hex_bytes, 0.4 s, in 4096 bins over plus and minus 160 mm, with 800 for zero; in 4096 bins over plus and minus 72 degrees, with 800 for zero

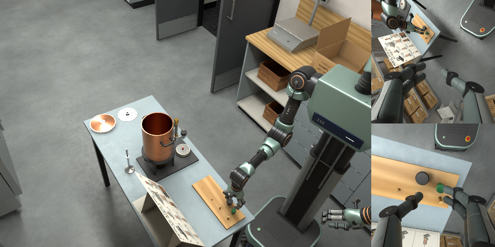R 294 1483 839, 1 100 0, 76 0 -65, 39, tips 0 -29 146, 12 27 146, -12 28 147. L 598 1155 572, -52 82 24, 79 57 -22, 28, tips 0 23 145, 12 -22 147, -12 -22 146. Base. Camera 2363, 2 73 69, 100 -3 0

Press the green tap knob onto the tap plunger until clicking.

7B48FD85B7FC7FD7BBB138008008008008008008008008007FC8047FF800800800C57800800800800800800800800800800800800
